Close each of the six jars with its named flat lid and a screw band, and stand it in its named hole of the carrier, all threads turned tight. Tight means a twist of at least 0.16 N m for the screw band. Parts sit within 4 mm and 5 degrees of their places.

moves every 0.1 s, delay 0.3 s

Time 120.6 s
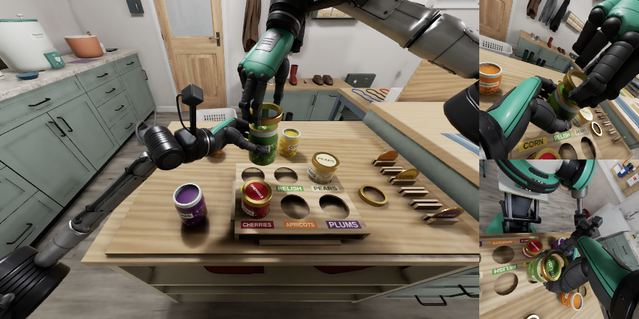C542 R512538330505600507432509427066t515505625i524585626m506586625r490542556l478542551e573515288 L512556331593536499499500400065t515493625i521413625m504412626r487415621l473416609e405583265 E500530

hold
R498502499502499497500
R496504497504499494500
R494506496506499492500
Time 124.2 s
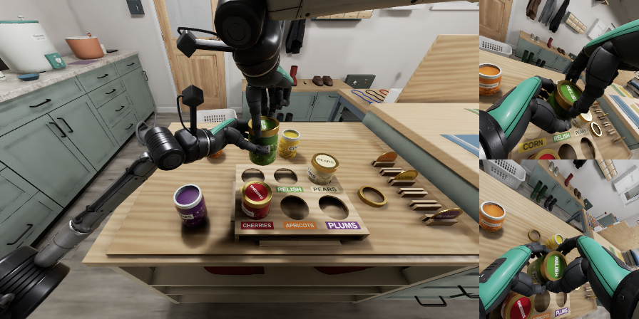C542 R512546332513599495548498588066t515504625i524585626m507585625r490542556l478542551e575493277 L512557331593536499499500400065t515492625i521412626m505412626r487415621l473416609e405582265 E500530

R500500499505551500500e457500502
R500499498505550500500e456497496
R500499498504546499500e455497492
R499499499503536500500e461498490
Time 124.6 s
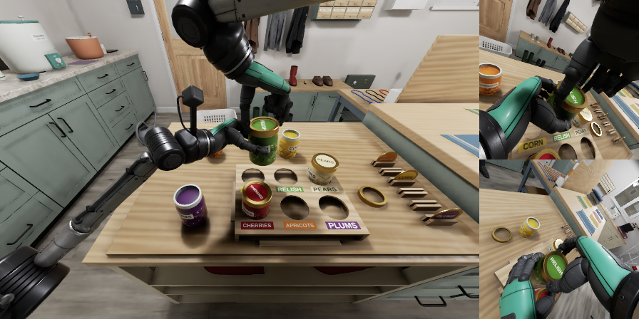C542 R512546332510599493595493531066t515504625i524585626m506585625r490542556l478542551e555490279 L512557331593536499499500400065t515492625i521412626m505412626r487415621l473416609e405582265 E500530

R499498499502525500500e472499491
R500499499501513500500
hold
hold
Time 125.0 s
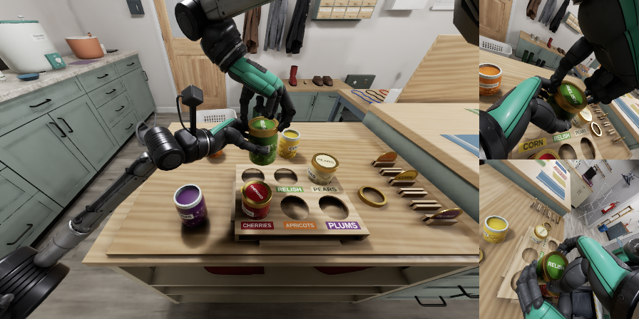C542 R512546331507600494596492472066t515504625i524585626m506585625r490542556l478542551e538489277 L512556331593536499499500400065t515493625i521412626m505412626r487415621l473416609e405582265 E500530

hold
R500499500500500501500t501512500i499496500m500495499
R500499499500501501500t500504500i500499500m500498500e497498498
R500499499t500499500i500501500m500501500
R500499499500499500500t500498500i500501500m500501500
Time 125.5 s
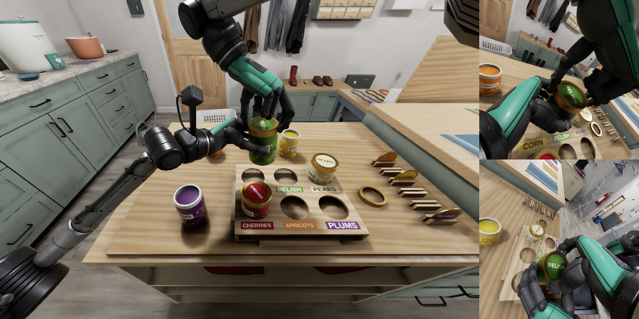C542 R512546331507600494593491465066t515504625i524585626m506585625r490542556l478542551e534489276 L511556331593536499499500400065t515493625i521412626m505412626r487415621l473416609e405582265 E500530

R500500500500491499500t500498500i500502500m500502500e507498500
R500500500500480499500t500498500i500502500m500502500e516495501
R499501499498465500500t500495500i500507500m500506500r500499501l500499501e532494503
R499500499498453501500i500507500m500507500r500497503l500500503e543492502
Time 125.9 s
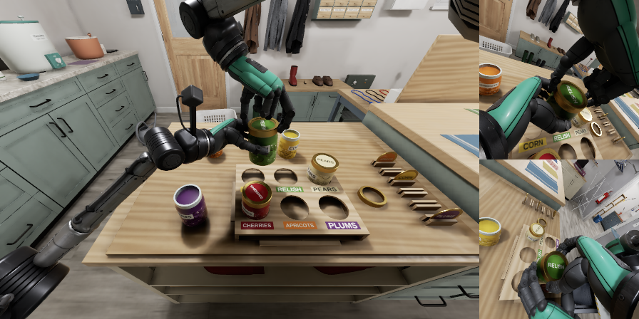C542 R512546331506600494593492465069t515503625i524587626m506587626r490542556l478542551e534489275 L512557331593536499499500400065t515493625i521412626m505412626r487415621l473416609e405582265 E500530

R499499500498446501500t500498500r500499506l500499504
R499499500498445501500r500499505l501497504
R499500499497445501500i499501500l501498505e552497493
R500500498497445501500r500500502l501499503
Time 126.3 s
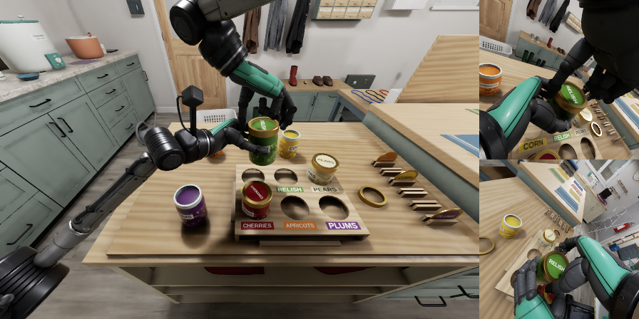C542 R512547332508600495599492510080t515498625i524593626m507592626r490541557l478541552e546486276 L512557331593536499499500400065t515493625i521412626m505412626r487415621l473416609e405582265 E500530

R501500499497445501500r500500502
R501499499496445501500r500500502l500500502
R500500499495445501500r500500502e552520492
R501500499495445500500r500500502
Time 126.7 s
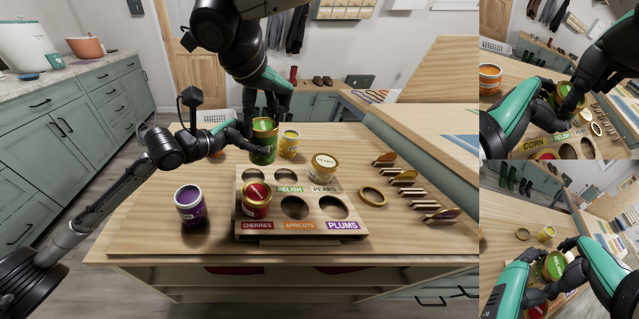C542 R511547332509600498562496578082t515498625i524595626m507595626r490540563l479539558e566485273 L512557331593536499499500400065t515493625i521412626m505412626r487415621l473416609e405582265 E500530

R501501499495445500500
R502501499495445501500e532532500
R502501500495445501500
R501501500495445501500i502499500
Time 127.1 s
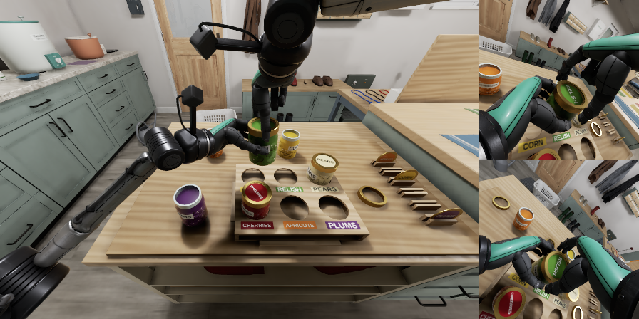C542 R511547331509600498487503599082t515498625i523595626m507595626r490540565l478539560e587492270 L512557331593536499499500400065t515493625i521412626m505412626r487415621l473416609e405582265 E500530

R500502500495445500500 Lt504467494i499519498m499510498
R500502500494444500500e487525522
R500502500494444500500
R500500500495444501500m500501500e467514527
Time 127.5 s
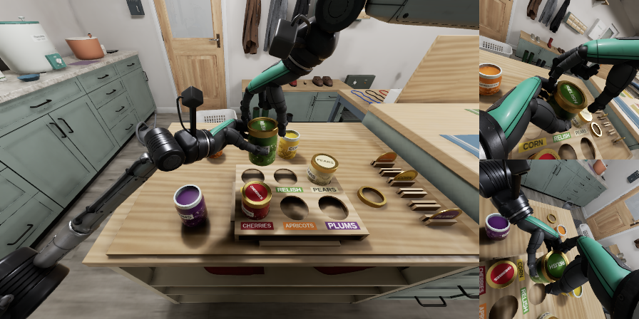C542 R511547331509600499421508561081t515498625i523595626m506595626r490540566l478539560e597506272 L511557331593536499500500400065t515493625i521412626m505412626r487415621l473416609e405582265 E500530

R500500499495445501500
R500500499495447500500
R499500499496457500500e458500517
R499500499498469500500 Lt502468495i501519499
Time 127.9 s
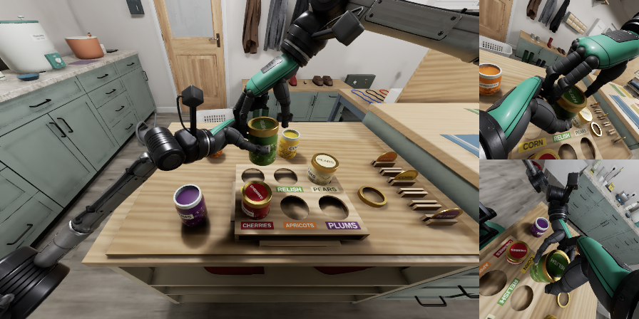C542 R512547331509600499401508486082t515498625i524595626m506595626r490540566l478539560e588514281 L512557331593536499499500400065t516492625i520412625m503412625r487415621l473416609e405582265 E500530

R500499498499484499500
hold
R501499500500499499500
hold
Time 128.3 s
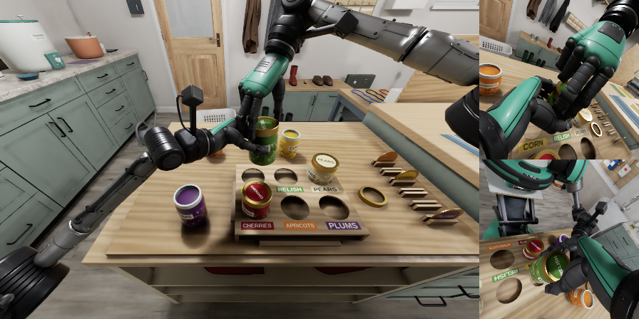C542 R512547331507600498428504431082t515498625i524595626m506595626r490540566l478539560e573515288 L512556331593536499499500400065t516492625i520412625m503412625r487415621l473416609e406582265 E500530

hold
Lt501467495m501510499
R500500499
Rt500503500i500496500m500495500
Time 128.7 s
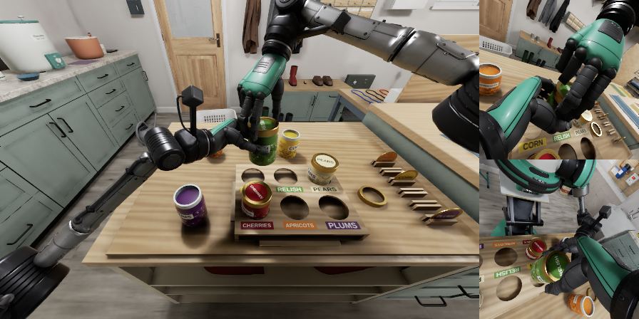C542 R512547331508600498432504427082t515498625i524595626m506595626r490540566l478539560e571516289 L512557331593536499499500400065t515493625i520412625m503412625r487415621l473416609e405582265 E500530

R500500499500501500500
R499500500t500503500
R499500500500501500500t500503500i500496500m500495500
R499500500500501500500t500503500m500495500
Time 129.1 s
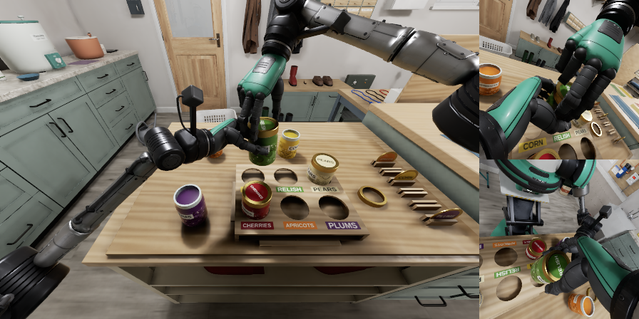C542 R512547331509600498432505427081t515499625i524594626m506595626r490540566l478539560e571516289 L512557331593536499499500400065t514493625i521412625m504412625r487415621l473416609e405582265 E500530

R500500499500502500500t500503500i500496500m500495500
Rt500503500i500496500m500501500
R500499500500501500500t500503500
R500499500500501500500t500501500i499500500m500498500
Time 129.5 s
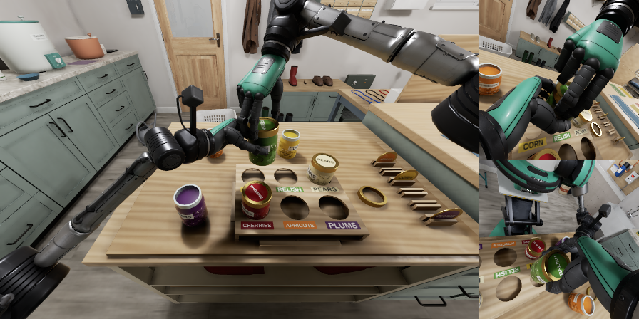C542 R512547331509600498431505428071t515503625i524589626m506589626r490540566l478539560e571516289 L512557331593536499499500400065t514493625i521412625m504412625r487415621l473416609e405582265 E500530

Rt500506500i499497500m500494499r500501498l500500498
R500499499500501500500t500512500i499494500m500491499r500500497l501500497
Rt501513500i499493500
R500499500501505500500t501514500i499492500m500492499r500500497l501501497
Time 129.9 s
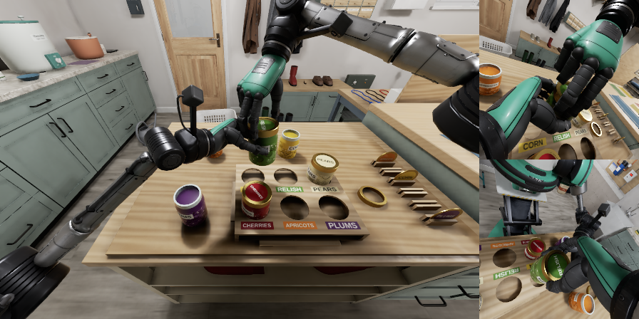C542 R512547331509600498430504429069t515505625i524588626m506589626r490540566l478539560e571516289 L512557331593536499499500400065t514493625i521412625m504412625r487415621l473416609e405582265 E500530

R500499500502513500500m500492499r500500497
R500499500502523500500l500500498e524495490 L500499499t504467495m500510498
R501499499503534500500r500500497l500500498
R501499499504543499500l500500498
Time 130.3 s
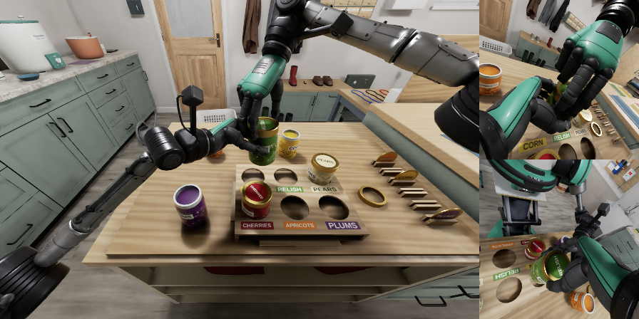C542 R511547331509600498428505431066t515506625i524587626m506587625r490540563l479539557e572516289 L512557331593536499499500400065t514492625i521412625m504412625r487415621l473416609e405582265 E500530

R500499499505548499500e538488476
R500499500505550500500r500501498l500501498
R500498500505551500500
R499500499505551500500e519480476
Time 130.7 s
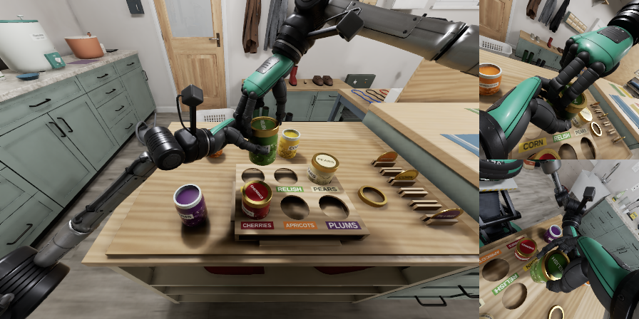C542 R511547331509600498405508470066t515506625i524587626m506587625r490540559l479540554e584514283 L512557331593536499499500400065t515492625i521412625m504412625r487415621l473416609e405582265 E500530

R499499500505550500500t499514499r499501499l500501499
R499498500505550500500e499469481
R498497500505550500500
R498498499505551500500r500501499e478465491
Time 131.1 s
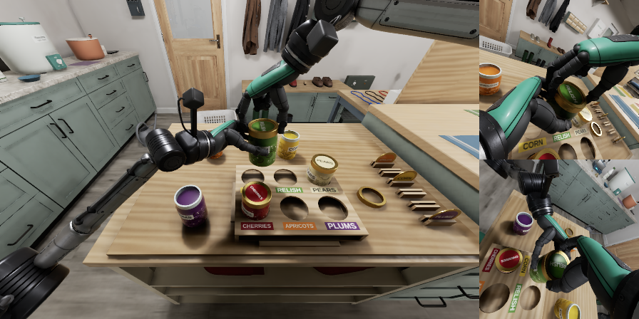C542 R511548332510600498409510540066t516506625i524587626m507587625r490541557l478541552e595507274 L512557331593536499499500400065t515492625i521412625m504412625r487415621l473416609e405582265 E500530

R498498500505551500500
R499499500505551500500e462469499
R499500500504551500500t503515500r500501499
R499499500504551499500e456487511
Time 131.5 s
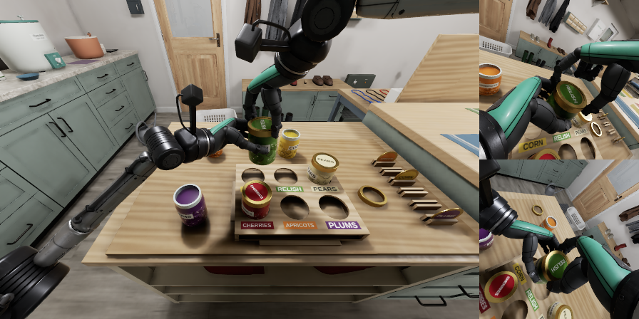C542 R511548331509600498458506591066t514505624i524586626m506586625r490542557l478542551e592494268 L512556331593536499499500400065t515492625i521412625m504412625r487415621l473416609e405582265 E500530

R499499500504551499500
R499499500504551499500 Lt502468495
R499499500504551499500
R499499499504550499500e454504511
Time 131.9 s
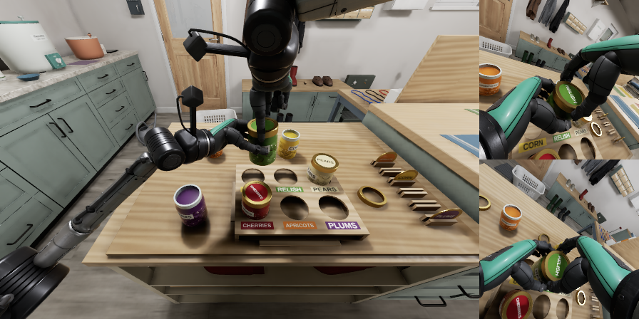C542 R511548332508600497528500596066t514505624i524586626m506586625r490543556l478542551e576485270 L512557331593536499499500400065t515492625i521412625m504412625r487415621l473416609e405582265 E500530

R500500499504548499500
R499499499503541499500
R499500499502530499500
R499499499501518500500e485506504
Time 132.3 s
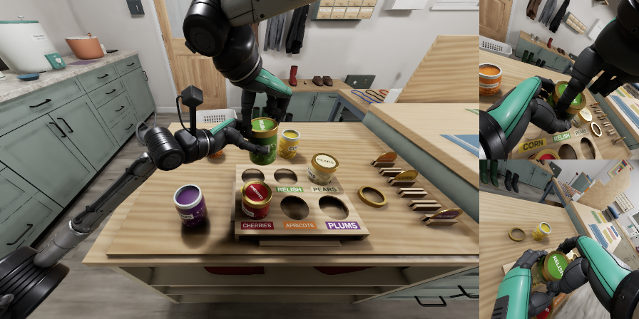C542 R512548332508600498584494553066t514505624i524586626m506586625r490543556l478542551e557485275 L512557331593536499499500400065t515492625i521412625m504412625r487415621l473416609e405582265 E500530

R500499498500509500500
hold
hold
hold
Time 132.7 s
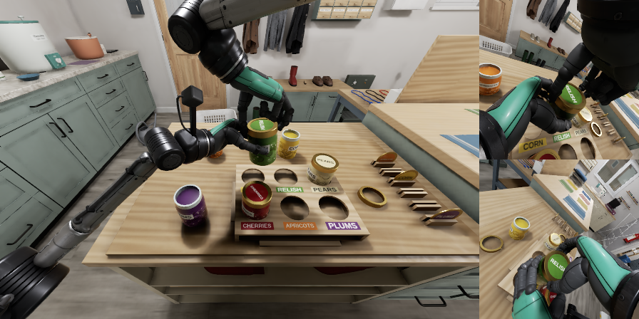C542 R512548332509600499599491512066t514505624i524586626m506586625r490543556l478542551e548488278 L512557331593536499499500400065t515492625i521412625m504412625r487415621l473416609e405582265 E500530

R499499500499505500500t505519499i499492500m499491499
R499499500500511500500t505520499
R500499499501517500500
R500499499502520500500e487504501
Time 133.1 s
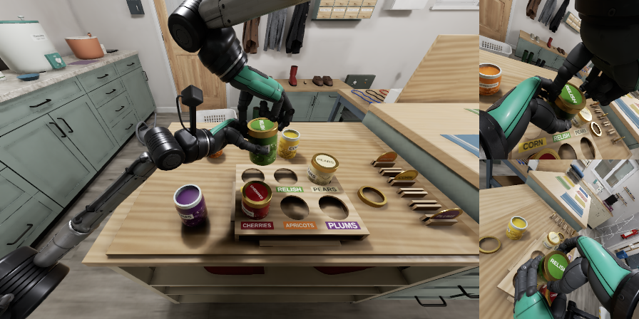C542 R512548332509600498599491509066t514505624i524586626m506586625r490543556l478542551e547488278 L512557331593536499499500400065t515492625i521412625m504412625r487415621l473416609e405582265 E500530

R500499500502519500500m500490498e484501498
R500498499501515500500e485499496
R500499499501509500500t508519499m499489498
hold
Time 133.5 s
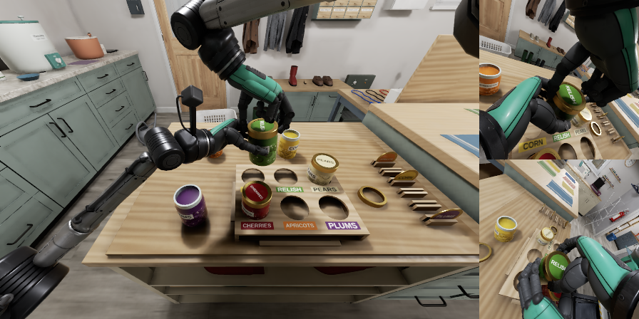C542 R512548332509600498598491485065t512506624i524586626m506587626r490543556l478542551e543491279 L512557331593536498498500400065t513492624i521413625m504412625r487414621l473416609e405582265 E500530

R500498499t511519499m499488498
Lt507467495r500505500
hold
Rt511519499i498492499m498488498
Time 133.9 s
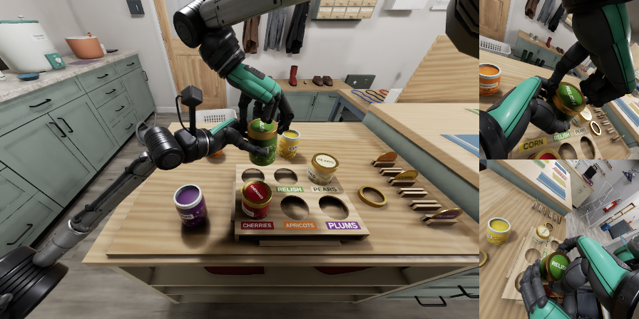C542 R512548332509600498597491476065t511507624i524585626m507588626r490543556l478542551e540490278 L512557331593536498498500400065t512493624i521413625m504412625r487414621l473416609e405582265 E500530

hold
R500498498
Lt508467495
hold
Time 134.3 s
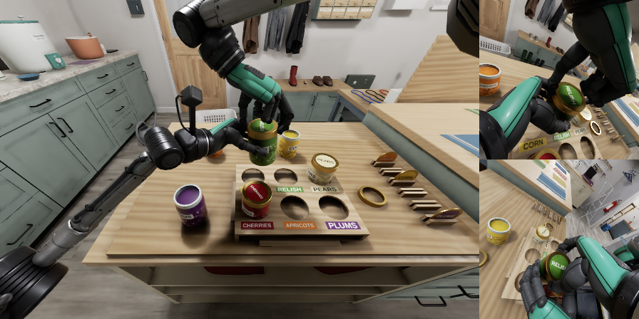C542 R512548332509600498597491476065t513506624i525585626m507588625r490543556l478542551e540490278 L512557331593536498498500400065t512493624i521413625m504412625r487414622l473416609e405582265 E500530

hold
Rt509529496i497488499m499484497 L500500500t504483499i499509500m500505499r500502500
Rt509532496i497486499m499482497 L499500500t499500500i499500500m500500501r500499500
Rt509534494i497484498m499480496 Lt499501500i500499500m500499500l500499500
L498500500t500501500i500498500m500498500r500498500l500498500
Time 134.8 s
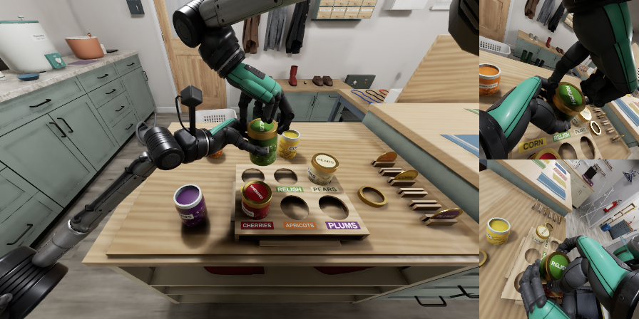C542 R512548332509600498597491476065t515506625i525585625m506587625r490543556l478542551e540490278 L512556331593536498498500400065t513493624i522413625m505412625r487414622l473416609e405582265 E500530

Rt501534495m500483497 L493500499t501501500i500498500m500498499r500497500l500497500
R500498500500501500500t497533495i500484499 L484500499t501502500i500498500m500497500r500497500l500497500
Rt495534495 L474499499t501509500i500492500m500492500r500492500l501493498
R500498499500500500500 L465499499t502513500i500490500m500487500r500487500l500489496
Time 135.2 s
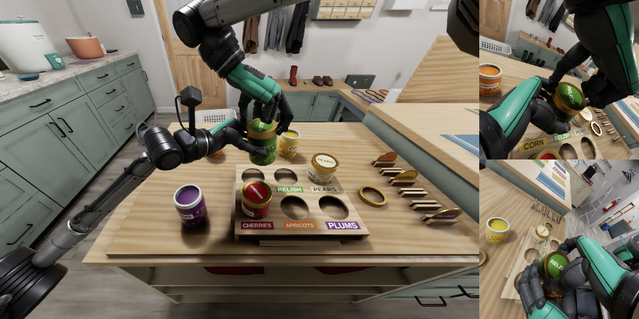C542 R512548332509600498596491475063t524507625i522585625m505585625r490543556l478542551e540490278 L511557331593536499499500400070t512495624i522410625m505410625r487413622l473414609e405582265 E500530

R502499499500496500500t496534494 L461499499t502515499i500487499m500487500r500485500l500487495
R504498500500492500500e513499501 L463499499
R508498501499485501500t497533494m501482496e521498502 L475500499500497500500r501494500l499494497
R512499502499480501500 L487501499500494499500l499497498
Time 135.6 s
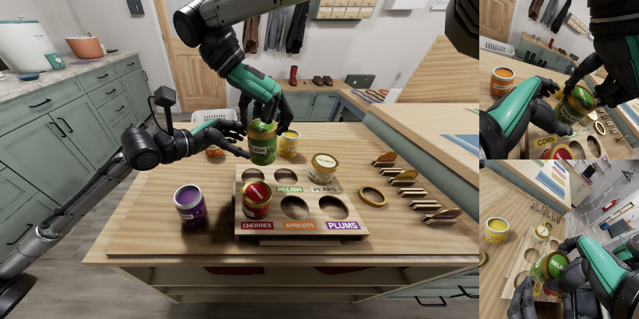C542 R512548332508600498596491475064t520507625i523585625m505586626r490543556l478542551e540490278 L499557331593536499499500400091t513506624i522400626m505400625r487402622l473405606e397579260 E500530

R516499502499474501500e533490494 L493502498500491499500
R517498501500469501500e539490492 L492502497500489499500
R517498502499467502500t499534494e542490489 L493502497500489499500e500506489
R518498502499466502500 L495501498500492499500
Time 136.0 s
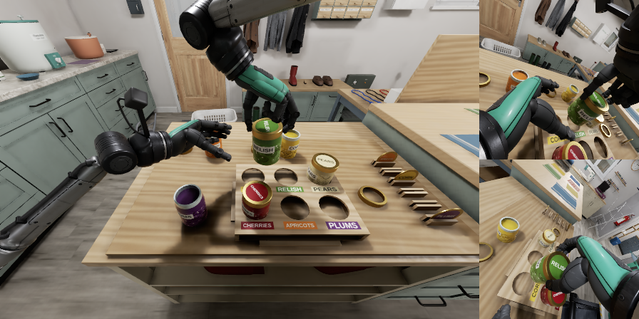C542 R515549332508600499600492498064t517506624i524584626m505586626r490543556l478542551e547489278 L490557331593535505505500400096t514512623i522394624m505394625r488393622l472399604e389576252 E500530

R518498503499466502500 L497500499500496500500
R519499502499466502500 L499500499
R519499503499467501500
R518499503499468501500e549516488
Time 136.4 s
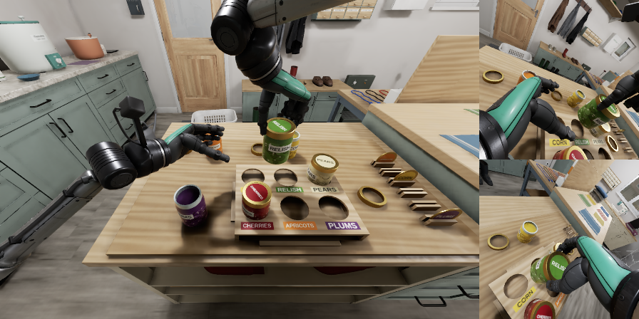C542 R523549334504600500589496545064t515506624i524584626m506586626r490543556l478542551e564485274 L487558331592534517518500402096t515513623i522394624m505394625r488393622l473399604e389579248 E500530

R516498502500472501500
R514499502500476502500
R509498501500482501500
R506499500499488500500
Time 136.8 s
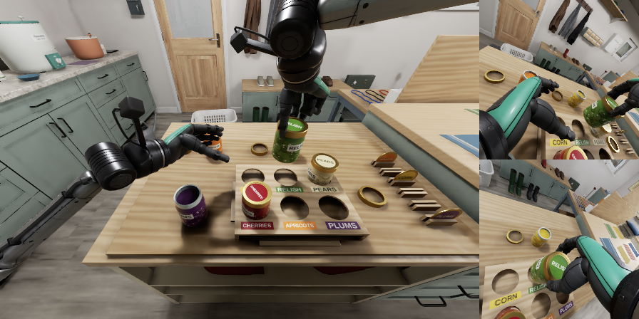C542 R530549335502600500559499581064t515506624i524584626m506586626r490543556l478542551e583488269 L487558331592535517519500402096t515513623i522394624m505394625r488393622l473399604e389579248 E500530

R503498500499494500500
hold
hold
hold
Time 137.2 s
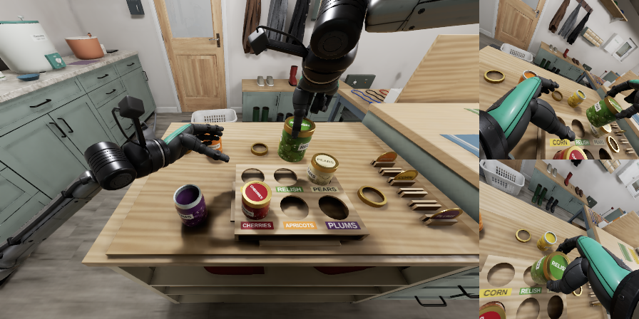C542 R533549335500600500538500592064t515506624i524584626m506586626r490543556l478542551e595494265 L487558331592535517519500402096t515513623i522394624m505394625r488393622l473399604e389579248 E500530

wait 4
R499506499500500499500
R499514499500500498500
R499526499499500497500
R499534500499500497500e492504510
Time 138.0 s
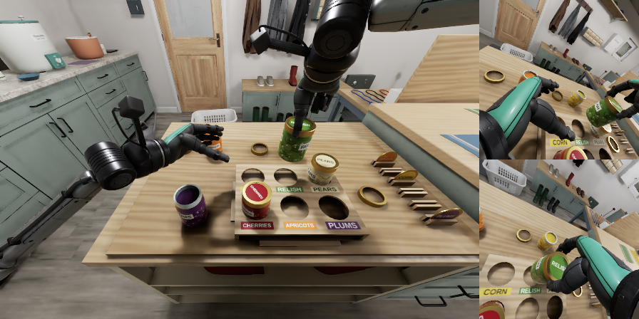C542 R533549335500600499538501592064t515506624i524584626m506586626r490543556l478542551e595494264 L487558331592535517519500402096t515513623i522394624m505394625r488393622l472399604e389579248 E500530

R499538499499500497500
R499534499
R500526499
R500520500500500500500
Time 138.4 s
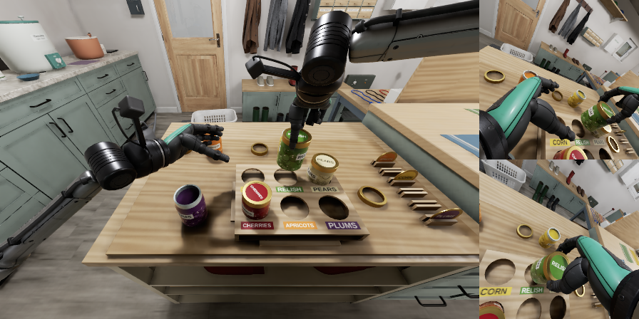C542 R533560335504600498538500592064t515506624i524584626m506586626r490543556l478542551e594496267 L487558331592535517519500402096t515513623i522394624m505394625r488393622l472399604e389579248 E500530

R500518500
R499518500
R500517500e497503504
R500514499
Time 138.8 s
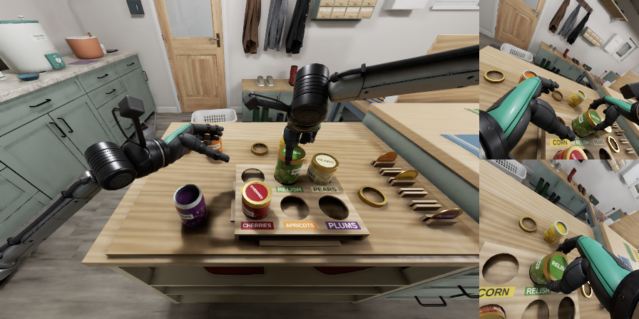C542 R533572335505600498538500592064t515506624i524584626m506586626r490543556l478542551e593499271 L487558331592535517519500402096t515513623i522394624m505394625r488393622l472398604e389579248 E500530

R500507499
hold
hold
hold
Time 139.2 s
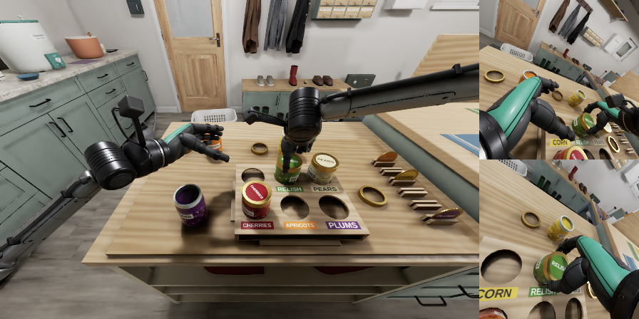C542 R533579335505600498538500592064t515507624i524584626m506586626r490543556l478542551e592501273 L487558331592535517519500402096t515513623i522394624m505394625r488393622l472398604e389579248 E500530

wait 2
Rt501524498i499489499m501486498
R500501499500501500500t500507500i500497500m500496500
Rt500499500i500501500m500501500
R500500499500501500500t500499500i500501500m499501500
R500495499t500498500i500501500m500501500
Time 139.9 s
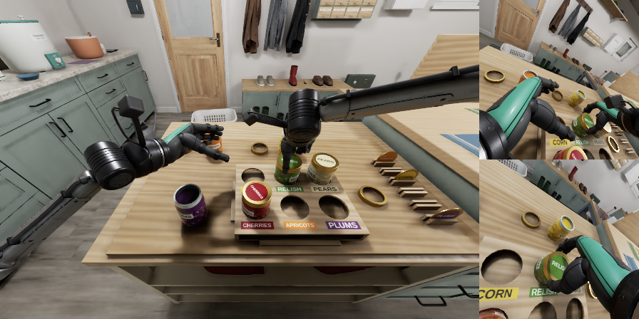C542 R533580335505600498538500592064t514507624i524584626m506587626r490543556l478542551e592501273 L487558331592535517519500402096t515513623i522394624m505394625r488393622l472398604e389579248 E500530

R500487499t500498500i500502500m500501500
R500478500t500493500i499506500m500505500r500499502l500499501
R500473500500499500500t501492500i499511500m500510499r500498504l501498503
R500475499t501494500i499508500m500508499l501497504
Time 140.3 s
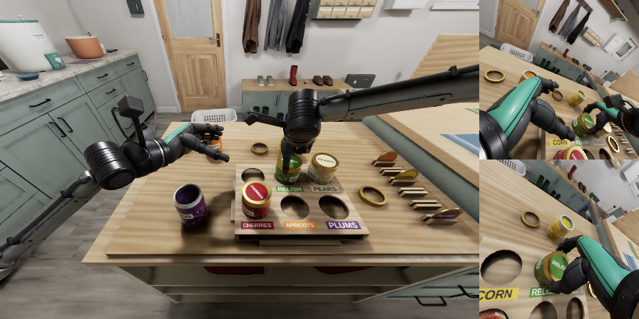C542 R533579335505600498539500592069t514505624i524587625m506589626r490543556l478542551e591501273 L487558331592535517519500402096t515513623i522394624m505394625r488393622l472398603e389579248 E500530

R500481500t501499500i500503500m500502500r500499506l501499505
R500491500i500499500m500498500
R500497500r500500504l500499503
Ri500499500r500499503l500500502
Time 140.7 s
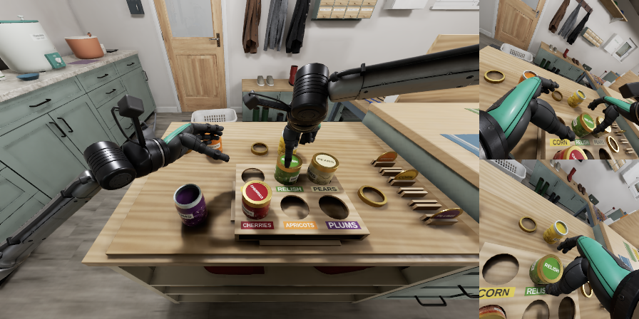C542 R533570335505600498539500592085t514497624i524597626m506598625r490541559l479540554e593499271 L487557331592535517519500402096t515513623i522394624m505394625r488393622l472398603e389579248 E500530

Rr500500502l500500502
Rr500500502
hold
R500500500
R500501501
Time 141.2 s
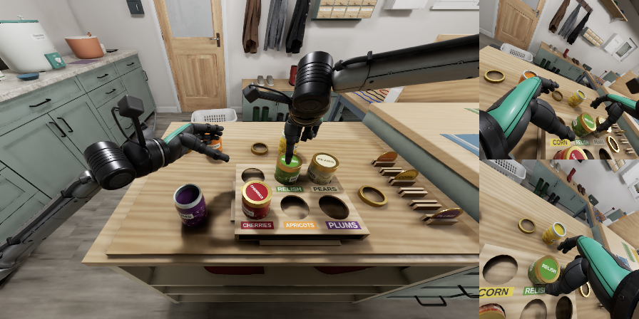C542 R533567335505600498539500592083t515498624i524595626m506596625r490540566l478539559e593498270 L487558331592535517519500402096t515513623i522394624m505394625r488393622l472397603e389579248 E500530

hold
R500500500
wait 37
R506499497500499500500t500504500i500498500m501497500e505498495 L494501497500501500500
R513499494500498500500t500510500i500492500m501491500e512499489 L487503494500504500500
R524499489500497500500t500513500i500489500m500488500e525507482 L478505490501507500500
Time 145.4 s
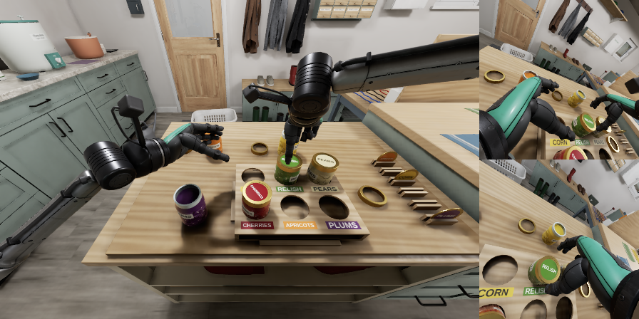C542 R533568335505600498539500592083t515498624i524595626m506596625r490540566l478539559e593498270 L487558331592535517519500402096t515513623i522394624m505394625r488393622l472397603e389579248 E500530

R532501485500497500500t500512500i500489500m500488500e536521478 L471508487500510500500
R537499485500496501500t500512500i500489500m500488500 L467508485500511500500e466448470
R538499484500496500500t500511500i500489500m500488500 L466508485500511500500e476457471
R538499484500496500500t500510500i500488500m500488500e534530466 L467509486500511499500e491487472
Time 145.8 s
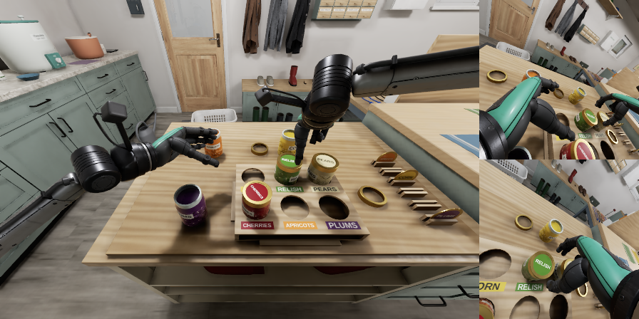C542 R540568332505600498536500593063t515508624i524586626m506586625r490540566l478539559e598499266 L481559328593534511512500401096t515513623i522394624m505394625r488393622l472397603e383573243 E500530

R544499481500496500500t500509500i500487500m500488500 L463512484500513499500e507523471
R552500478500495501500t500509500i500494500m500495500 L459516481500516499500
R556499475500494501500t500502500i500495500m500495500 L461517481500515499500
R558500474499494500500t500503500m500498500 L468517483500513499500
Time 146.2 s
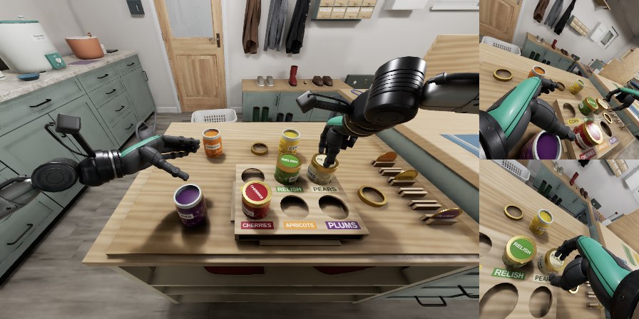C542 R556567326504600499530500595036t515521624i524572626m506572625r490540566l478539559e613510253 L467563322594534496496500400096t515513623i522394624m505394625r488393622l472397603e373558231 E500530

R558500475499494500500i500496499m500498499 L476514488500510500500
R557500476500494500500t500507499i500495499m500496499r500500498l501500499 L484510492500507500500
R557500475500494500500t500501500i500499500m500499500r500499500l501500500 L492506496499504500500
R556501475500494500500i500502500m500501500r500500501 L498503498499502500500
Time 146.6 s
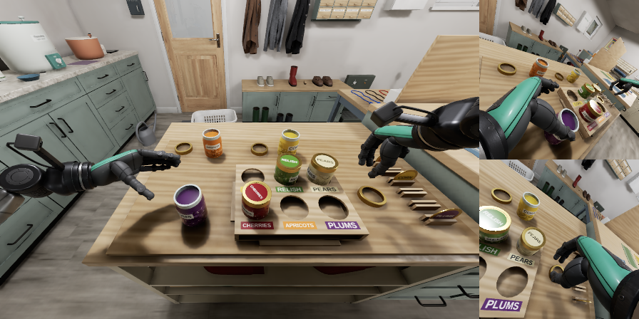C542 R578567316503600499522500598025t515526624i524566626m506566625r490540566l478539559e625531230 L451570315592534479478501402096t515513623i522395624m505394625r488393622l472397603e378571222 E500530

R555503476499494500500t500498500r500500501l500500501
R553505477499494500500m500501500
R551507478500494500500e487521477
R548510479500494500500e488519482
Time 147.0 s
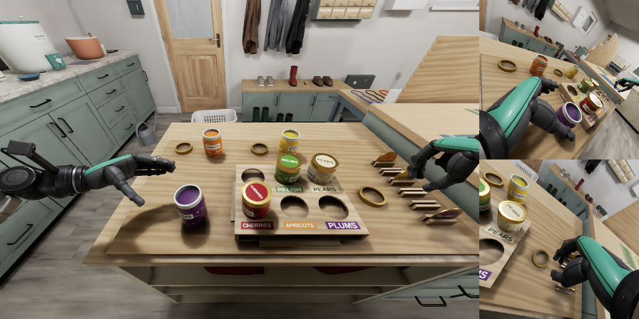C542 R601567305502600500513500599021t515528624i524564625m506565625r490540566l479539559e623550209 L448572313591534475473500404096t515513623i522395624m505394625r488393622l472397603e379573221 E500530

R543512481500495500500e490514486
R536512484500496500500e493508490
R527509488500497500500e495506494 L500499500
R518506492
